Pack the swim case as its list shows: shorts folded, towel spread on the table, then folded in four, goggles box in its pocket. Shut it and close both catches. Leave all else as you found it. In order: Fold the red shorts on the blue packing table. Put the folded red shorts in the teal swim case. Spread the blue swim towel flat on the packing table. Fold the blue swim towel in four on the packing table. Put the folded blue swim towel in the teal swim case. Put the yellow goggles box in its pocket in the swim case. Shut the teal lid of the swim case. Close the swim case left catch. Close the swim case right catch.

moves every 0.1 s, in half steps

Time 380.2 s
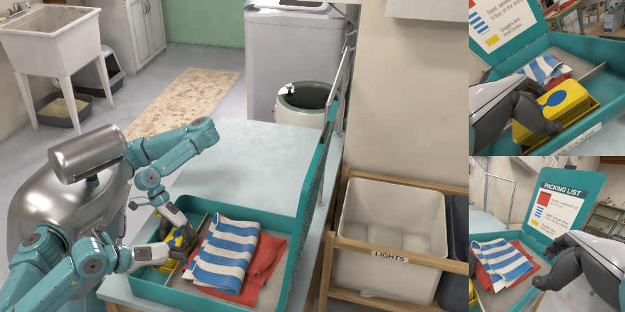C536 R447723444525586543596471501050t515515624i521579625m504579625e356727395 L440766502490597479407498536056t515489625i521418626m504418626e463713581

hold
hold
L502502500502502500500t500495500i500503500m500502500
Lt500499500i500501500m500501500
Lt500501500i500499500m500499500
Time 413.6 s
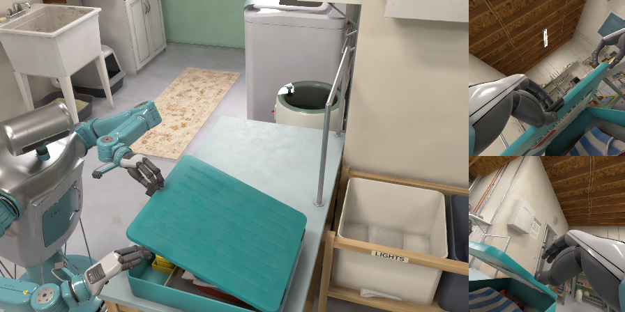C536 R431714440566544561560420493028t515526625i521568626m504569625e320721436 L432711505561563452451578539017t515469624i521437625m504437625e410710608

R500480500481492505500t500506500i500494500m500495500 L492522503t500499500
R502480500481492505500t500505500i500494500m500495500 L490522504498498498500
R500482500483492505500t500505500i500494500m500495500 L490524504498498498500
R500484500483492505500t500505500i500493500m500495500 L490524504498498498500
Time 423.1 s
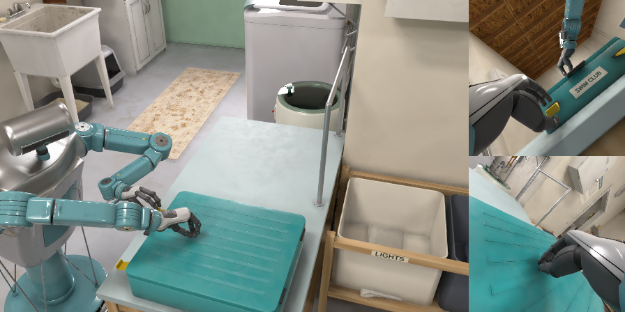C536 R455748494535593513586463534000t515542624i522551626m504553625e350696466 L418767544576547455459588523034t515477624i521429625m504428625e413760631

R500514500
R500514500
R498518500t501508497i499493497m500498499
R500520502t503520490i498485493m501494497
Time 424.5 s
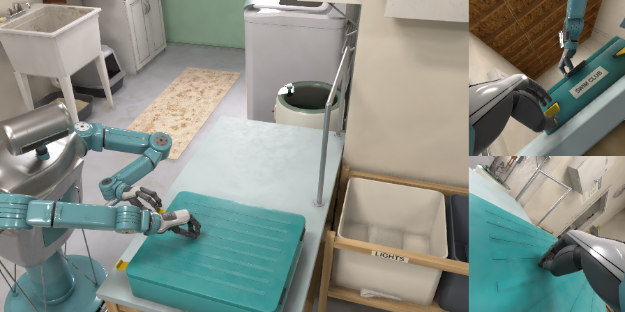C536 R455750494536592514586461534000t513550621i521548624m505553625e350697465 L419767543576547455459588523034t515477624i521429625m504428625e413760631

R502526498t503511493i500490496m499495498 L513502496
R502528498t502504497i501496499m499498499 L513500496
Rt501496500i502501501m500501501 L513500494
Rt499494501i499503501m500502501 L513500494
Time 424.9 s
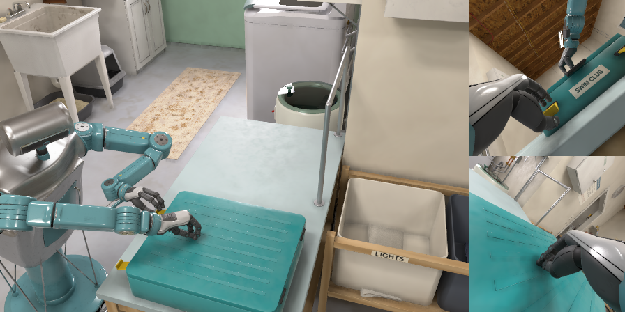C536 R455750494537592514586461533000t513549621i524547625m503553625e350697465 L421767542576547456459588523034t515477624i521429625m504428625e413759632

L513502496502502500500
Rt501498501i500501501m500500501 L513502496
R502530502t503511496i498492497m501495498 L513502496
Rt505523489i497484492m501491496 L513500494
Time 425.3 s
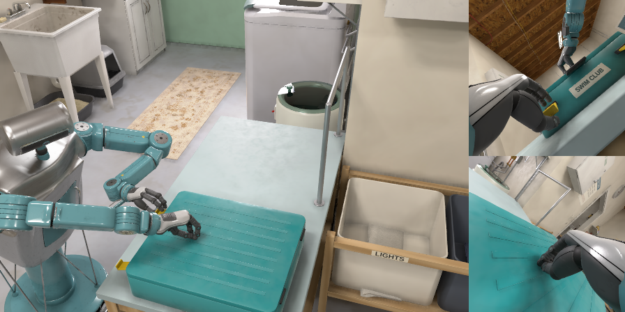C536 R455750494537592514586461533000t512548620i523547625m503554625e350697465 L423767541576547455460588524034t515477624i521429625m504428625e413758632

Rt506527485i496482489m501489494 L511498494e504490497
Rt506525486 L510494496
R501530496i499482489 L508492497
Ri499483491 L506490497
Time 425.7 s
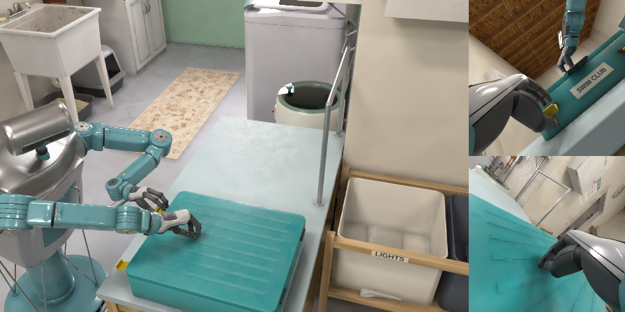C536 R455750494537592514586461533000t511552620i520545623m501553625e350697465 L425766540576547455460588524035t515478624i521429625m504428625e413757632

Rt508523487m504489494 L504490497
Ri498483490 L502490500t500500501
Rt506521488i499484491m503490495 L500490500
Rt504515491i500489494m501492496 L500490500
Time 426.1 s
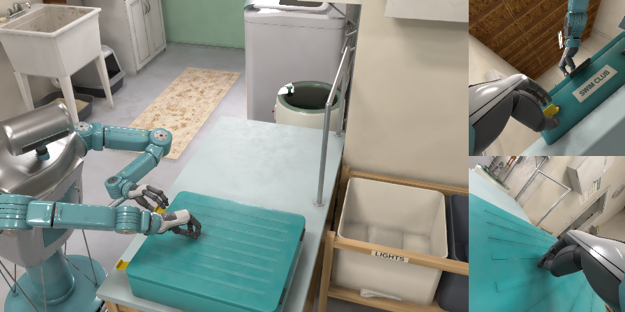C536 R455750494537592514586461533000t513552620i521545623m504554625e350697465 L425763540576547455460588524035t515478625i521429625m504428625e413756632

Rt502508496i501494498m500494498 L498490500
Rt502501499i503499500m500497499 L500492500
Rt502494501i505505502m500499500 L500492498
L500490500t500499499
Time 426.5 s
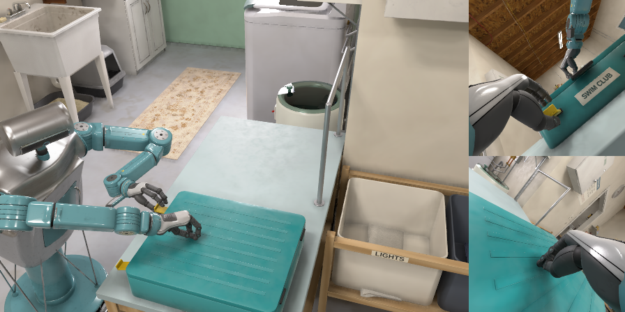C536 R455750493537592514586461533000t512550620i523545624m503554625e350697465 L424761540576547455460588524035t515478625i521429625m504428625e414755632

L500490500
Rt500496501m500500501 L502490500e502488498
Ri502504502 L502490500e504486497
R500530502t500497501 L502490500t500499500
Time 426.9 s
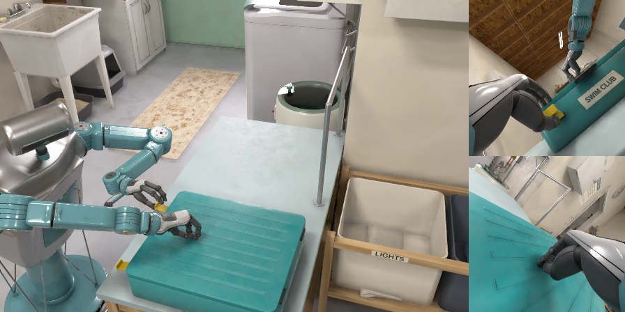C536 R455750494537592513586461533000t511547620i523545624m503554625e350697465 L424758541576547455460588524035t515478624i521429625m504428625e414753632

L504490499
L504490499
L504490497
L506490497
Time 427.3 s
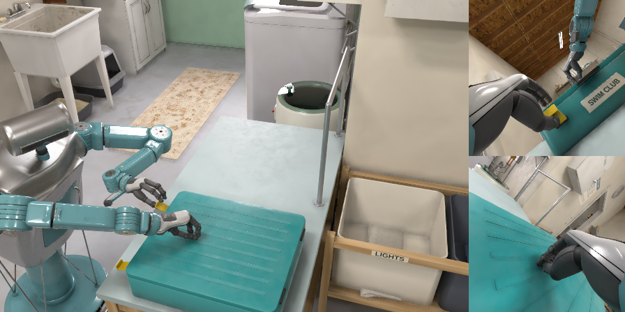C536 R455750493537592514586461533000t511547620i523546624m503554626e350697465 L424756541576547455460588524035t515478624i521429625m504428625e414752632

L508490497
L508492499
Rm501499500 L508492499
L508492497
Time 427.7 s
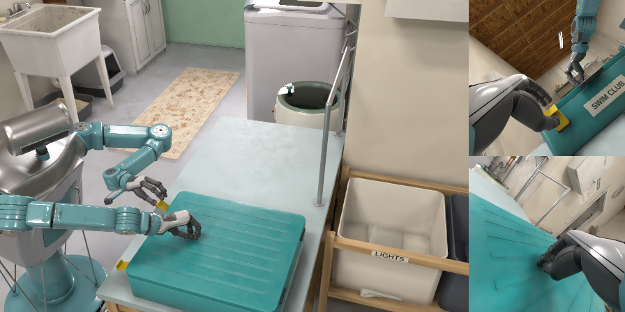C536 R455750493537592514586461533000t511547620i523546624m503554626e350697465 L425754540576547455460588524035t515478624i521429625m504428625e415750632

L508490497
L510492496
L510492498
L510494498t500498500
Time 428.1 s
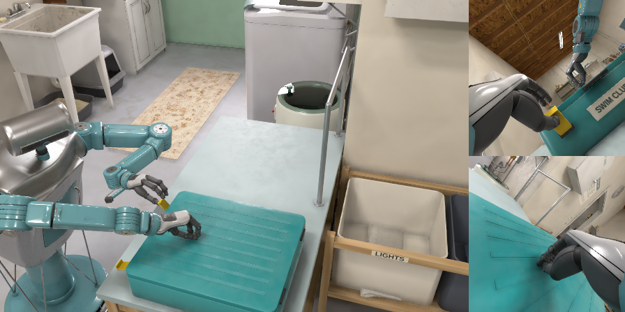C536 R455750493537592514586461533000t512547620i524546624m504555626e350697465 L426751540576547455460588524035t515478624i521429625m504428625e415749632

L511494496
Rm500498499 L511494496
L511494496t499499500e500488500
L511496496e500488500
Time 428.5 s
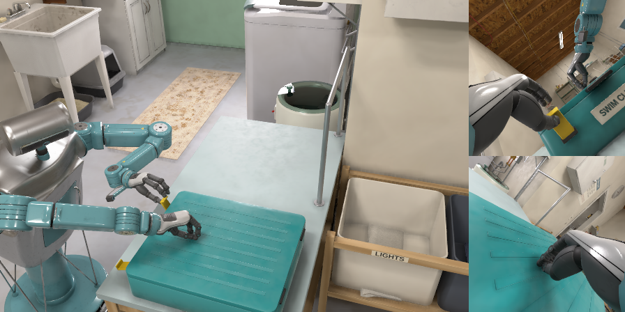C536 R455750493537592514586461533000t512547620i524546624m503554626e350697465 L428750539576547455460588524034t515477624i521429625m504428625e415748633

L511496496
L513496496
L513496496
L513498496t500500499
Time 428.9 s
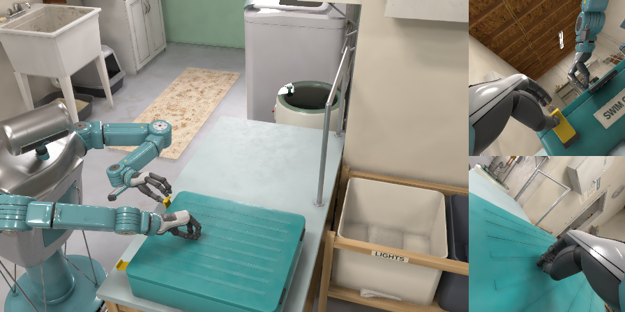C536 R455750493537592514586461533000t512547620i524546624m503554626e350697465 L430748538576547455460588524034t515477625i521429625m504428625e415746633

L513498496
Lt500501500
Ri501503501
L504502499
hold
Lt501500500
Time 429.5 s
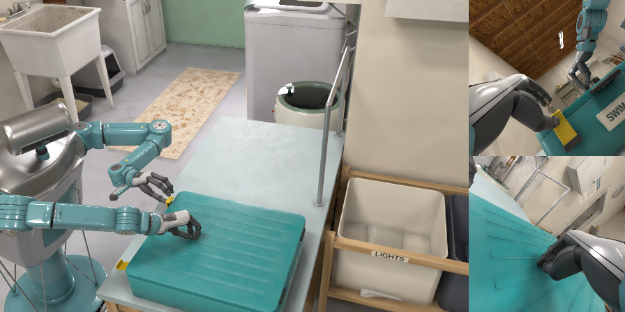C536 R455750493537592514586461533000t512547620i523546624m503554626e350697465 L431748538576547455460588524035t515478624i521429625m504428625e415746633

hold
hold
L506504499
L506506499
Rt501498501
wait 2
L504502499
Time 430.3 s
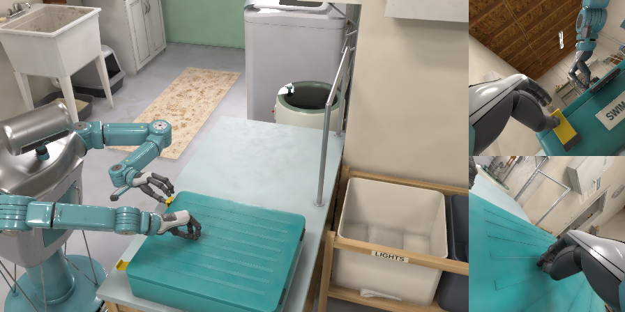C536 R455750493537592514586461533000t512547620i523546624m503554626e350697465 L432748538576547455460588524035t515478624i521429625m504428625e415746633

L506502497
L508502497
L510502496
Rt500498501 L510502496
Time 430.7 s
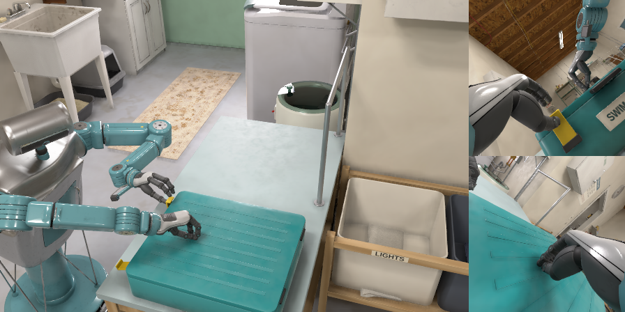C536 R455750493537592514586461533000t512547620i524547624m503554626e350697465 L432748538576547455460588524036t515479624i521429625m504428625e415746633

L511504496t500499500
L513504496t500498500
L515504495
R501532504 L517506495t500497500
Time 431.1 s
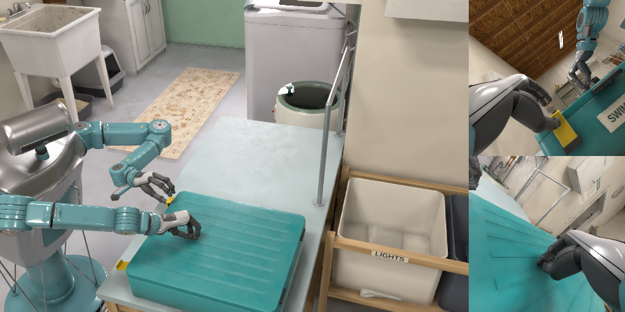C536 R455750493537592514586461533000t512547620i524547624m503554626e350697465 L433747537576548455459588525038t515481625i521429625m504428625e415746633

L504504499500500500500t500495500
L504506499
Lt500495500
hold
L506504499
Lt500496499
Lt500496499
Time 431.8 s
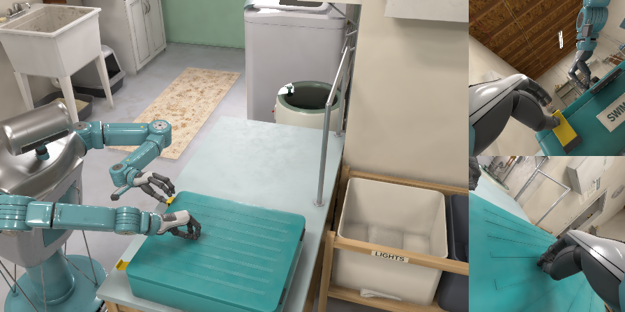C536 R455750493537592514586461533000t512547620i524547624m503554626e350697465 L433748537575548455459588525035t515478625i521429625m504428625e415746633

L508506499500500498500
L510504498t500496499
L511504496
L513504496
